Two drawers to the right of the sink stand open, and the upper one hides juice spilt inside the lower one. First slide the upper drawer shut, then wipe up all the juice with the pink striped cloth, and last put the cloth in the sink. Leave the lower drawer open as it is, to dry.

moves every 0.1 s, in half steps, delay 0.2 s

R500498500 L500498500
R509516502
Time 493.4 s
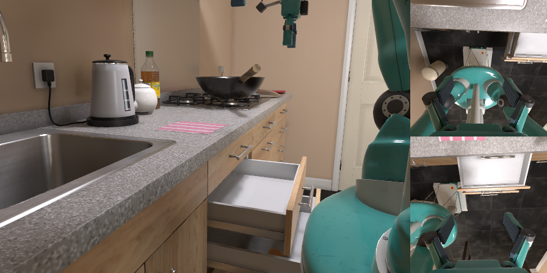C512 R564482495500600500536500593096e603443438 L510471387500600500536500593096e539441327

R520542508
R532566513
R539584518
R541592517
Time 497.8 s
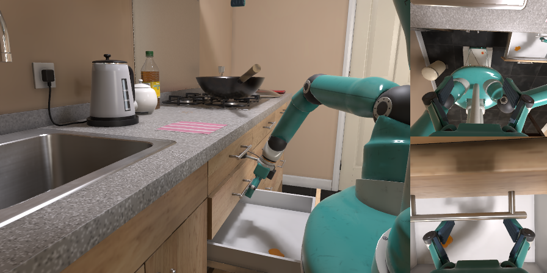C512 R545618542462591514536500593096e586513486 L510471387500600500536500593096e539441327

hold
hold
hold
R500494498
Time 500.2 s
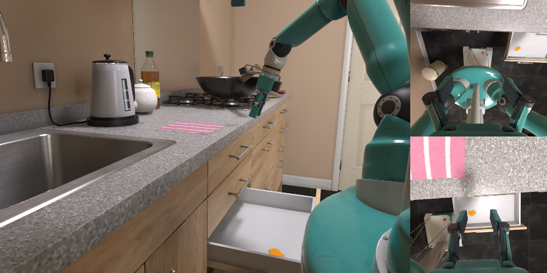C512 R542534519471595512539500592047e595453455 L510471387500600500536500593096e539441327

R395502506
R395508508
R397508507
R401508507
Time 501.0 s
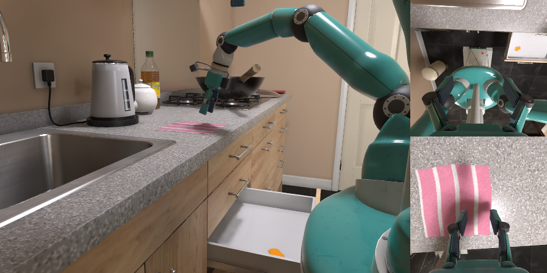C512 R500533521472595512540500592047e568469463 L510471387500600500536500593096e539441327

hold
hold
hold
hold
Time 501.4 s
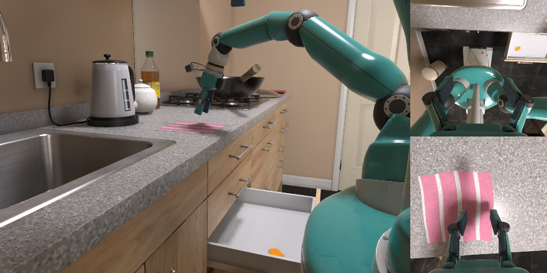C512 R498533522472595513540500592047e565472463 L510471387500600500536500593096e539441327

hold
R502496500
hold
hold
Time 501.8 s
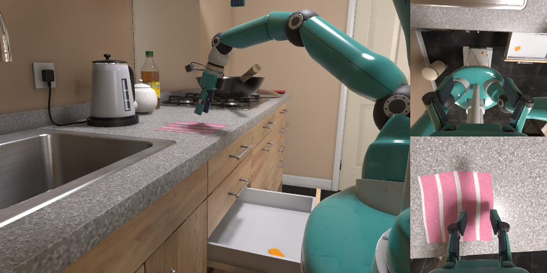C512 R498533522472595513540500592047e565472463 L510471387500600500536500593096e539441327

hold
R494514501500502500500
R486532503500504500500
R486536503500504500500
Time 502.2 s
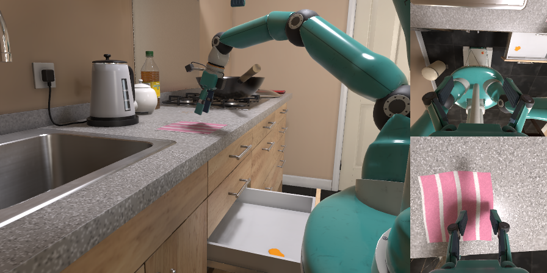C512 R498533522472595513540500592047e565472463 L510471387500600500536500593096e539441327

R490530502
R492524502500502500500
R494520501
R497510503
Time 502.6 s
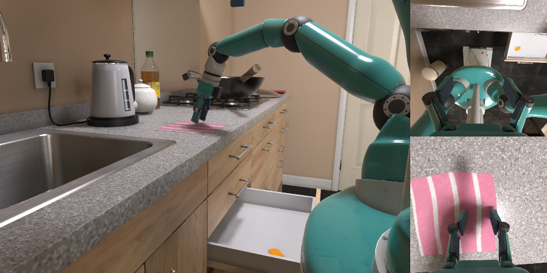C512 R495541522472595513542500591047e562476465 L510471387500600500536500593096e539441327

hold
R500506500
hold
hold
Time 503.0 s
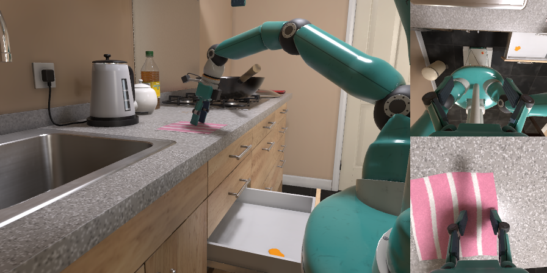C512 R494543523472595513542500591048e561477465 L510471387500600500536500593096e539441327

R500504500500500500494
R501502498500500500490
hold
R501502498500500500490
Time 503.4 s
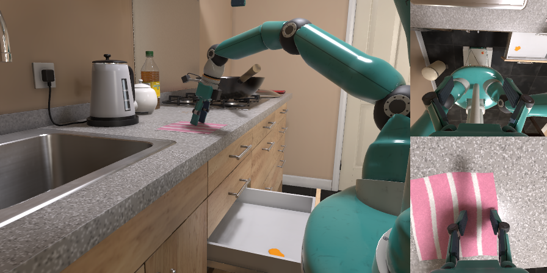C512 R495543523472595514543500590047e562477465 L510471387500600500536500593096e539441327

R503502495500500498490
R503502495498498499490
R503502497
R503502497500500500490
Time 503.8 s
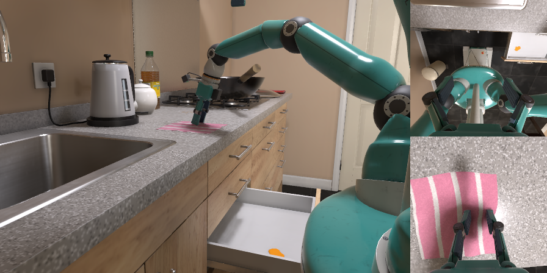C512 R495542522472595514543500590028e562476465 L510471387500600500536500593096e539441327

hold
R503502495500500500490
hold
R503502495498500500493
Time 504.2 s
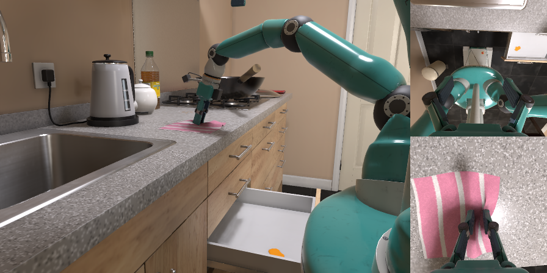C512 R495542522472595514542499591016e562476464 L510471387500600500536500593096e539441327

R503504495498500499494
hold
R501502498500500500495
R503502495
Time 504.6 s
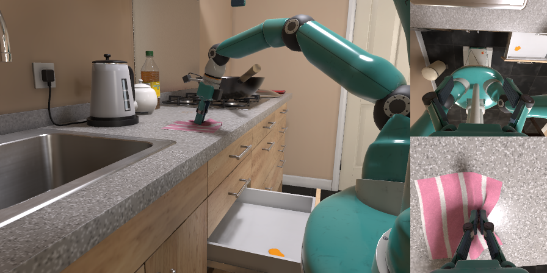C512 R495542521472595513542500591004e563475464 L510471387500600500536500593096e539441327

hold
R503498495
R504478493
R506450488
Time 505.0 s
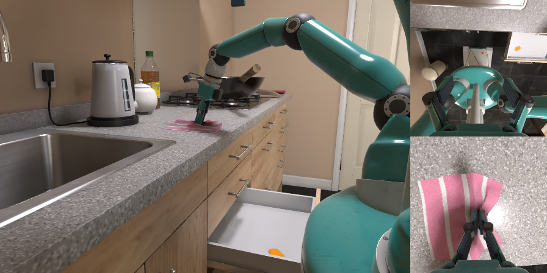C512 R496542521472595514543500590002e563474464 L510471387500600500536500593096e539441327

R510418481
R518402473501502504500
R530400468504508507500
R537408467504512509500
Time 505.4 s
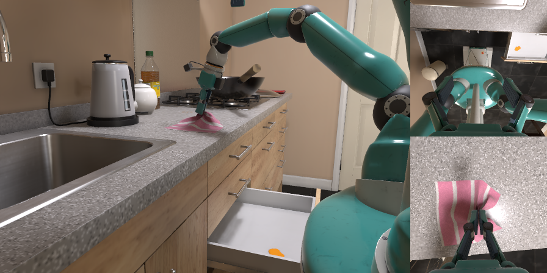C512 R497530518471595514543500590002e565470461 L510471387500600500536500593096e539441327

R534426471504510507500
R526448480501506506500
R514472489
hold
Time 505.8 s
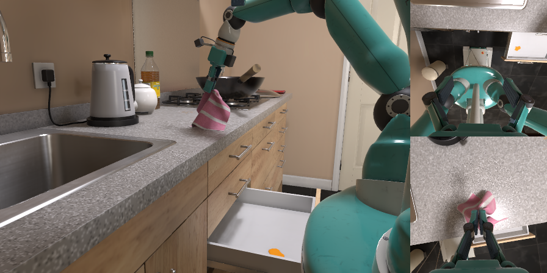C512 R504512511467592519549499587002e577456453 L510471387500600500536500593096e539441327

R500498500500500500500
hold
hold
R526498488499500496500
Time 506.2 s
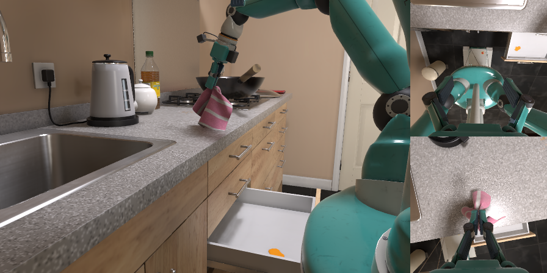C512 R505511510466592519550500587002e579454452 L510471387500600500536500593096e539441327

R554500475496500491500
R580500465495500487500
R593502458494500483500
R598504455494500481500
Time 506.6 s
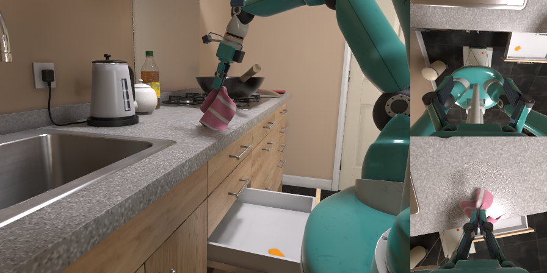C512 R513511507470594518550499587002e583452450 L510471387500600500536500593096e539441327

R600506454491500479500
R598512455491500479500
R595522457491500479500
R587542459491500479500
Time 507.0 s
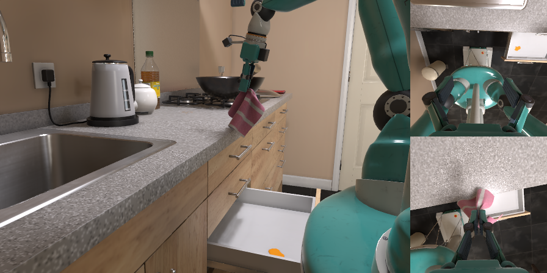C512 R534513497483598513549497587002e595445443 L510471387500600500536500593096e539441327

R575560462489500480500
R557580470491502486500
R538592479492502492500
R521598485492500494500
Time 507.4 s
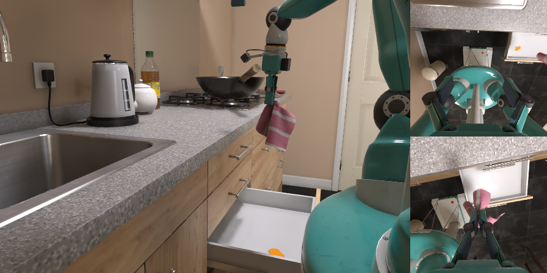C512 R551524489496600507549496587002e603443438 L510471387500600500536500593096e539441327

R508600490493500496500
R502602491493502496500
R501602494493502497500
R499602494493502497500
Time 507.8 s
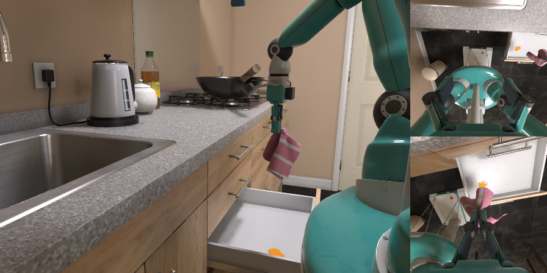C512 R555549485501600500550499587002e597447446 L510471387500600500536500593096e539441327

R499602494495502497500
R499602494495502497500
R499602494493500497500
R499602494493500497500
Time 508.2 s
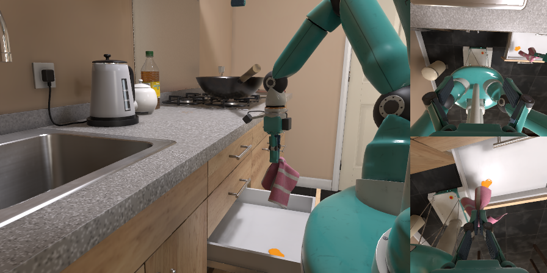C512 R555569484504600495551502586002e590455456 L510471387500600500536500593096e539441327

R499602494495502497500
R499600494495502497500
R499598494495500497500
R499584494495500497500
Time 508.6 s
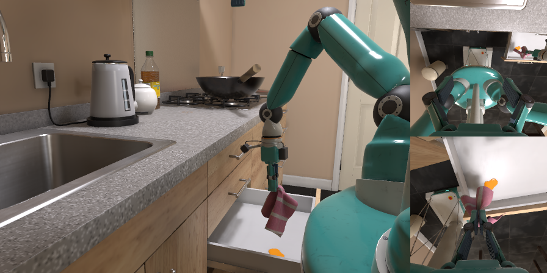C512 R555593483506599490551505586002e581469468 L510471387500600500536500593096e539441327

R499564496496502499500
R501532498
R502508500500500500500
hold
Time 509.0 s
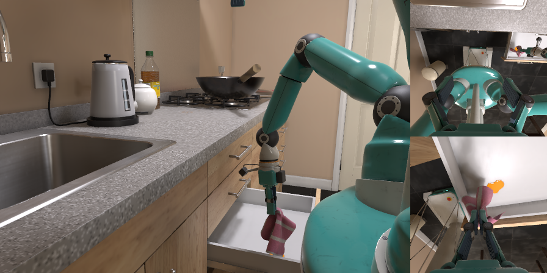C512 R554610482508599486552508585002e575485476 L510471387500600500536500593096e539441327

hold
hold
hold
R496512501
